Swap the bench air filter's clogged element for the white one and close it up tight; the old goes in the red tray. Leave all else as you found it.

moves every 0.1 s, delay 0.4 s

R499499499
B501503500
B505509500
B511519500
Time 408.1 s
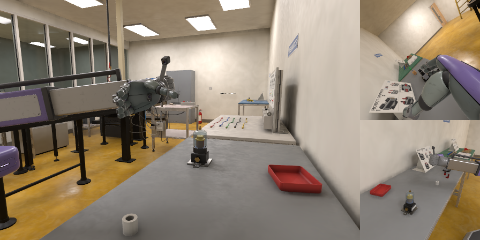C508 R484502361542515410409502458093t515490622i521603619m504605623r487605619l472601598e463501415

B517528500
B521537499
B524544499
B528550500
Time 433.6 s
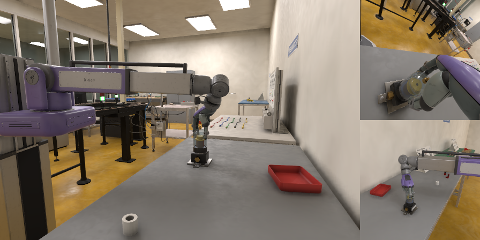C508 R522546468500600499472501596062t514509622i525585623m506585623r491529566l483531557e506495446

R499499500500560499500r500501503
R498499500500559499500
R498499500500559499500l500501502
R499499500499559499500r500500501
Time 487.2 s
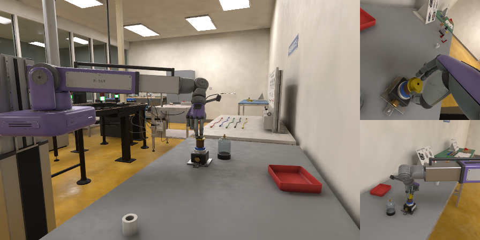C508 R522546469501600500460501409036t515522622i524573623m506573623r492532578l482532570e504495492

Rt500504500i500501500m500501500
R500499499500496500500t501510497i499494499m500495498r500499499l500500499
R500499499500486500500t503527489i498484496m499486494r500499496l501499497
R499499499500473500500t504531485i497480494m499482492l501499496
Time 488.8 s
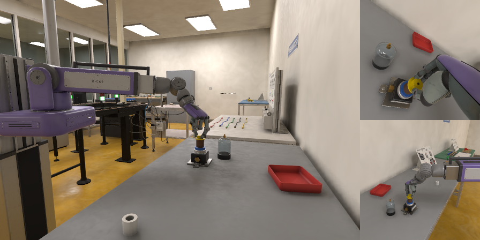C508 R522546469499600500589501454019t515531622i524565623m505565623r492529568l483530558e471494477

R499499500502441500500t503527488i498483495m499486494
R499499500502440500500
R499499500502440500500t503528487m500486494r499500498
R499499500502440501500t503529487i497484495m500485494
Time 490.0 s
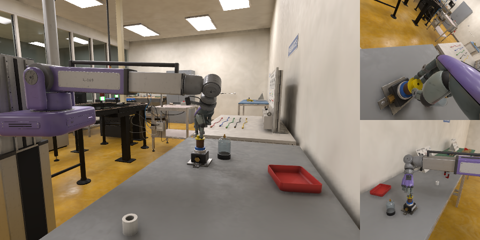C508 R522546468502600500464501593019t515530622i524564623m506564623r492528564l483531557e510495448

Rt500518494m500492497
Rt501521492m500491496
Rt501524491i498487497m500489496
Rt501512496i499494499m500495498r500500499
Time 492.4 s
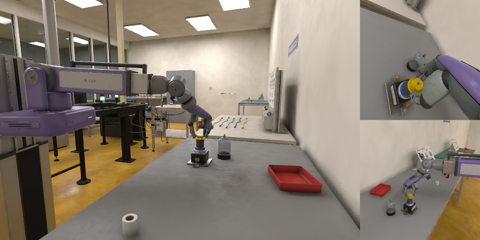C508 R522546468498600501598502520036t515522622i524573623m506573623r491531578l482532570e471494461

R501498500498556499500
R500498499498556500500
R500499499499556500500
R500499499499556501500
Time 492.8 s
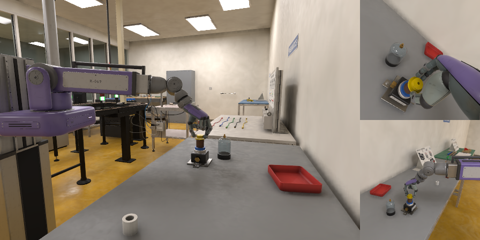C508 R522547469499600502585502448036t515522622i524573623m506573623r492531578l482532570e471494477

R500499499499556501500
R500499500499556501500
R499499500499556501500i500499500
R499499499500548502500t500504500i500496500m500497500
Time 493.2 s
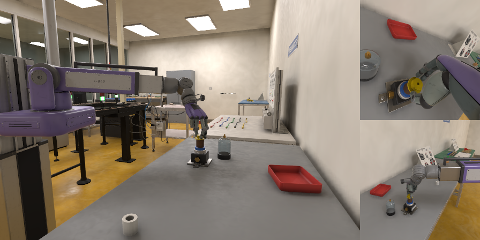C508 R522546469501600501525501403036t515522622i524573623m506573623r492531578l482532570e486494490

R500499499500535502500t500505500i500494500m500493500
R500499499500520501500t500505500i500494500
Rt500504500i500494500
Rt500504500i500495500m500496500
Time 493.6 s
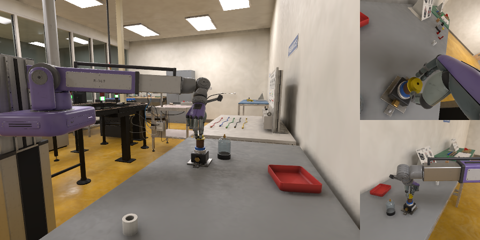C508 R522546469501600500454501411035t515523622i524572623m506573623r492531578l482532570e506494491

R499499499t500504500i500499500m500496500
R499499499500493500500t500509498i499493499m500496499r500500499
R499499499500482500500t502526489i498484496m500488494r500499496l501499497
R499499499500468500500t505538479i497476492m499481490l501499496
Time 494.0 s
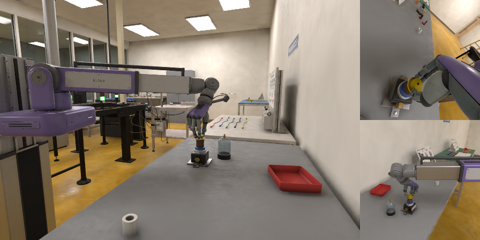C508 R522546469500600500439500421024t515528622i524566623m506567623r492531578l482532570e511495490

R499499499500456500500t504535482i497479494m499483492r500499496l502499496
R499498499500448500500t505533484m499483493r500499496l502499496
R498498499500445499500r500499496l501500496
R498498499500444499500t505529487i497482495m500485494r500499496l501499496
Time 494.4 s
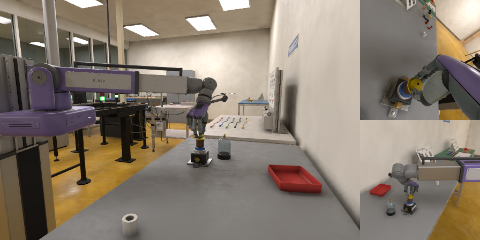C508 R522546469500600500458500409019t515530622i525564623m506564622r492531576l482531568e505495491

R498498499500445499500t504522491i498486497m501489496r500499496l501499496
R499498500500445499500t503517494i498490497m501493497r500499496l501500496
R499498500501445499500t502512496i498492498m501495498r500499496
R498498500501444499500t502509497i498494498m500496498r500499496
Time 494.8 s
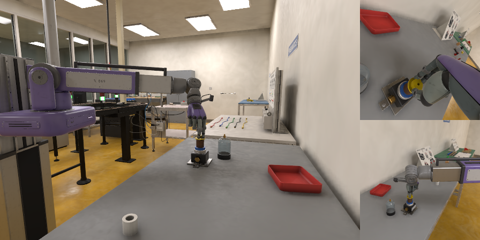C508 R522546469499600500530501405019t515530622i524563623m505564622r492530572l483531563e486494490

R498498499501445499500t502507498i499495499m500496499r500500496l500501499
R499498499501446499500t502509497i498493498m500495498
R499498499501445499500t503516495i498488498m500491497l500500501
R499498500501445499500t504526489i497483495m500486494r500501498
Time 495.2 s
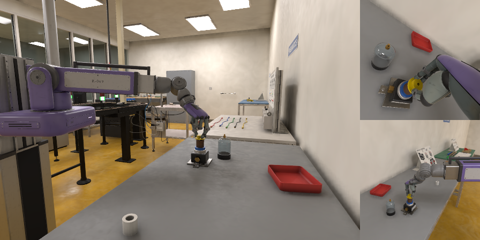C508 R522546469498600500587501451020t515529622i524564623m506565623r492528568l484531559e472494477

R499498500502444499500t504531485i497480494m499483492r500501498l500500501
R499498500502444499500t504530486m499484493r500500497
R499498499502444500500i497482495l500500499
R499498500502444500500t505529487m500486494
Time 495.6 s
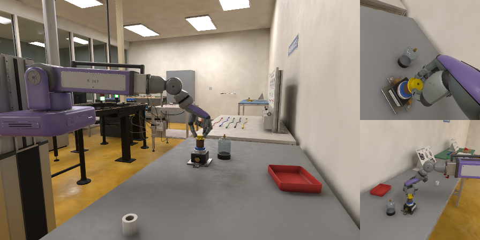C508 R522546469499600499597501523020t515530622i524564623m506565623r492529566l483531558e471494461

R500497500501444501500t504527488i497483495m501487495
R500497500501444501500t504524490i497485496m501489496
R499498500501444501500t503518493i498489497m501492497r499500498
R499498500501453501500t502514496i498491498m500494498
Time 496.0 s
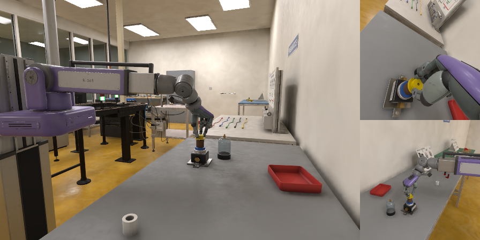C508 R522546468500600499555501584019t515530622i524564623m505564622r492529565l483531557e485494448

R500498500501465501500t502510497i499493499m500495499
R499498499501479501500t502512496i499492498m500495498
Rt502517494i499490498m500493497
R499499500500497501500
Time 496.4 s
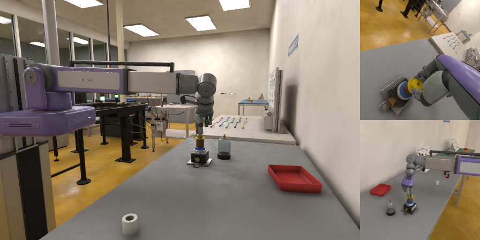C508 R522546469501600500485501599020t515529622i524564623m506564623r492529564l483531556e504494446

Rt503522492i498487497m499490496l501500501
Rt503525490i497486496m499488495
R499497499500501500500t504525490
R499489499t504523491i497487497m500490496
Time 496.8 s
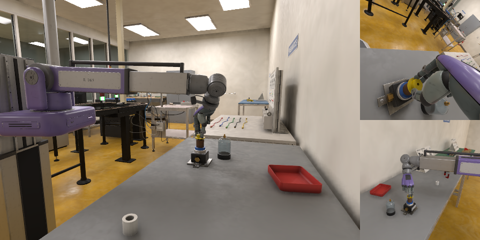C508 R522546469500600500467500594020t515529622i524563623m506564623r492529564l483531556e510494447

R499483498500503500500t504525490i497486496m500489496
R500483492500509500500t504527489i497484496m500488495
R500490486500515500500t503526490i498485496
R501497481500519500500t503524490m500489495
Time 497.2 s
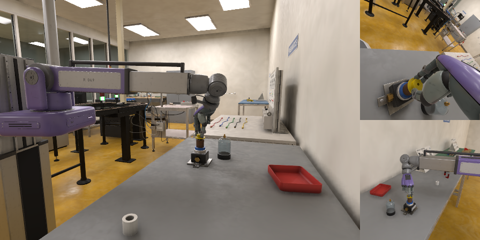C508 R522544469500600500467500594019t516529622i524564623m506564622r492529564l483531556e510493447

R501503480500519500500t503523491i498487497m500491496
R502507480500520500500t503520493i498490497m500492497
R502509480500519500500t503518494i498491498m500494498
R501511481500520499500t502516495i498492498
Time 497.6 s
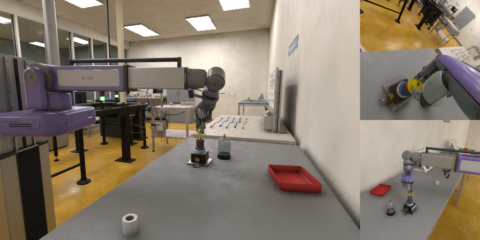C508 R523540464500600500484500599019t515529622i524563623m506564622r492529564l483531556e506489442

R501512481500520499500t502515495m500495498
R501513482500520499500i498493498
R501513483500519500500t503515495
R500514484500519500500t503517494i498491498m500494498
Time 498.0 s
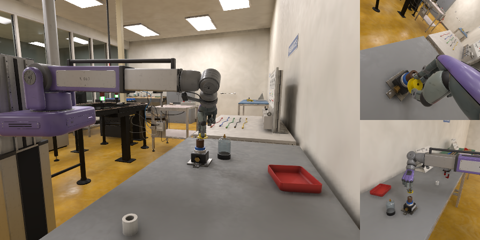C508 R524544456499600500511500599020t515529622i524563623m506564623r492529564l483531556e500493435

R501514485499519500500t503523491i498486497m500489496
R501515486499520499500t504530487i497482495m500486494
R501516487499520499500t504531486i497481494m500485493
R500517487500519499500t504529487i497483495m499487494
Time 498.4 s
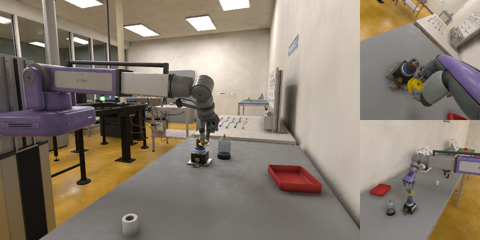C508 R524550450499600501538499593020t516529622i524564623m506565623r492529564l483531556e494498430

R500517488500519500500t504527489i498485496m499488495
R500519490500519500500t503526489
R500519492499519500500t503524490i498485496m500489496
R500518494499518499500t502522491i498486496m500490496
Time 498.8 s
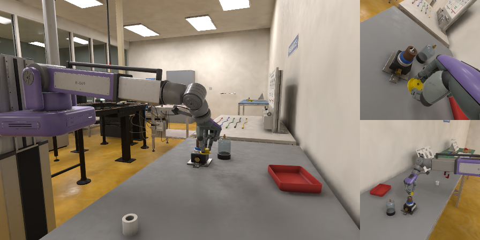C508 R525556444500600501561500579019t516529622i523563623m506564622r492529564l483531556e488503428

R500517496499517499500t502520493i498488497m501492497
R499513498500514499500t502518493i498489497
R499509499500509500500
R499504499
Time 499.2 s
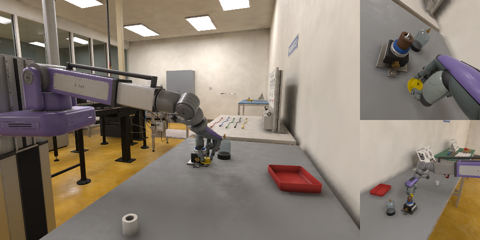C508 R525564441500600501580500561019t516530622i524564623m505564623r492529564l483531556e482509429

Rt503522492i498487497m499490496
Rt504527489i498484496m499487495
Rt504530487i497482495m499486494
R499499500500501500500t504528488i497484495m500487494
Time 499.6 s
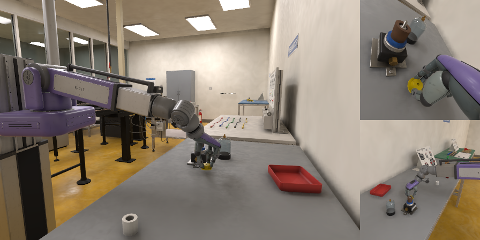C508 R525568440500600501587500549020t515529622i524564623m507564623r492529564l483531556e480513431

R499502500t503525490i497486496m500489495
R499506500t503522491i498487496m500490496
R500509500t503522492i498488497m499491497
R500510500t503521492l500500501
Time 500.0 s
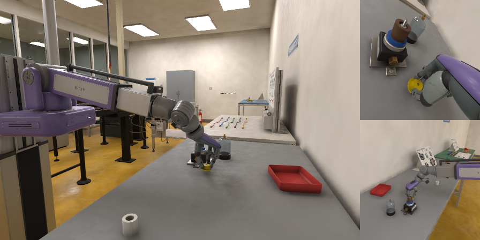C508 R525569440500600500587500549019t515529622i524563623m506564622r492529564l483531556e480513431

R499507500t501510497i499494499m500496498r500500499
Rt500499500i500499500m501500500r501500500l501500500
Ri499500500r501500500l501500500
Rt500499500i500501500m500501500r499500500
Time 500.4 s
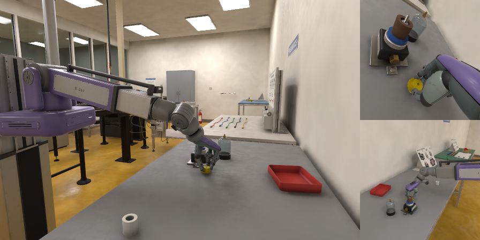C508 R525572440500600500588500548019t515529622i524564623m506564623r492529564l483531556e480516431

Ri500501500r499500500
Rt500499500i500502500m500502500
Rt500495500i500506500m500506500r500500501l500500502
Rt500491500i499512500m500511500r500500505l500499505
Rt500493500i500509500m500509500r500502509l500501507
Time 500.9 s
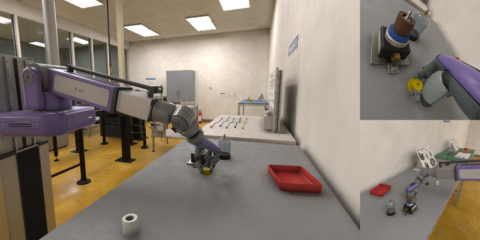C508 R525573440500600500588500548024t515527622i525565623m506566623r492528564l483531556e480516431

Rt500497500m500504500l500501510
Rr500501505
Rr499501503l500501503
Rr499501503l500501502
Rr499501503l500501502
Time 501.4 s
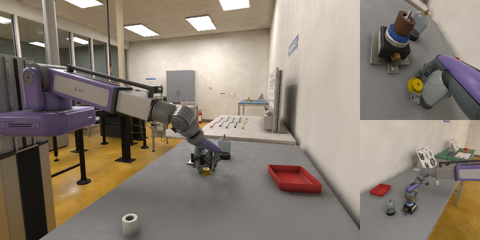C508 R525573440500600500588500548041t515519622i524575623m506576623r492529571l482531562e480517431

Rl500501504
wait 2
R500490499
R500480499m500501500
R499475500504504502500t500496500i499504500m500504500
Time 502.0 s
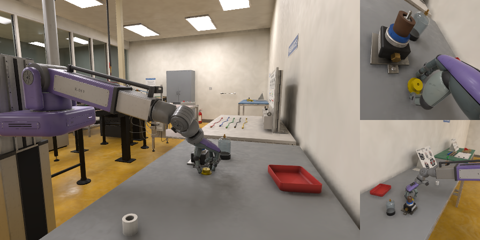C508 R525573440500600500588500548040t515520622i524575623m506575623r491531578l482532569e480516431

R499476500508509504500t500494500i499506500m500506500
R500476500511512505500
R500475501512513505500
R499475504513514504500
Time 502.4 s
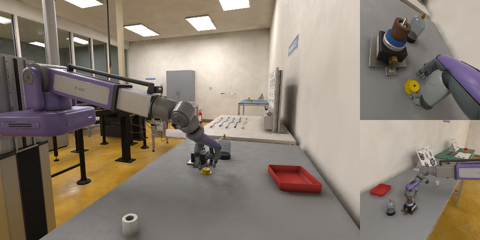C508 R525567440499600502588500547042t515519622i524576623m506576623r491531578l482532570e480512431

R497476506513514504500
R497477508513514503500
R497479510514514503500
R496481513514514502500
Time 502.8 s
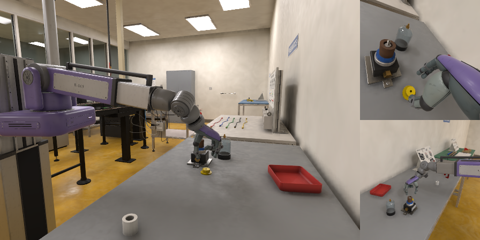C508 R525557441494598518595500530052t515514622i523581623m506581623r491531578l482532570e479505429

R495483515514514501500
R494485518514514500500
R494487520514514500500
R493491521514514500500
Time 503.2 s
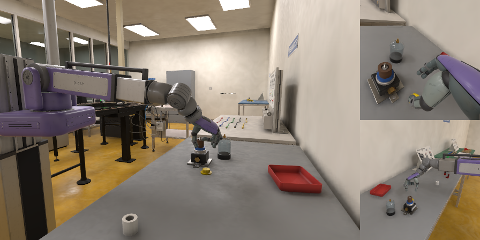C508 R524549446496593537599500511052t515514622i523581623m506581623r491531578l482532570e476501430

R493494522514513499500
R493498521513513498500
R494501519512512498500
R495504515510510498500
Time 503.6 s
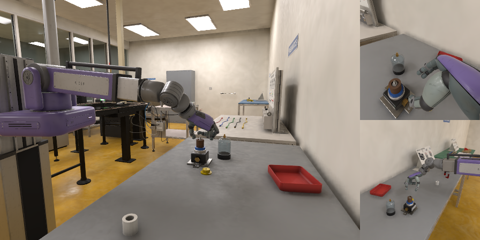C508 R523543454504584554600500492052t515514622i523581623m506581623r491531578l482532570e469500435

R496505509507507498500
R498503504
R499501501
hold
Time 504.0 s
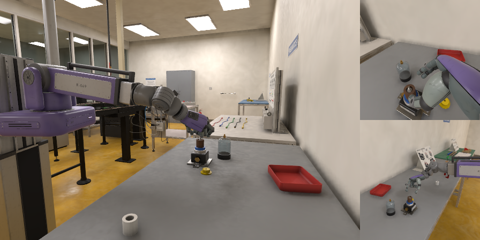C508 R521543463516574565597500475052t515514622i523581623m506581623r491531578l482532570e461504441

hold
hold
R500505502
R501512505
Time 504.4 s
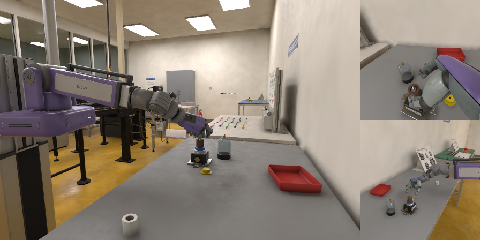C508 R521544464519572567596500473052t515514622i523581623m506581623r491531578l482532570e460506443

R501517507
R502518507t500502500i500503500m500498500
R501516506t500504500i500500499m500496500
R501512504
R500507502i500499500
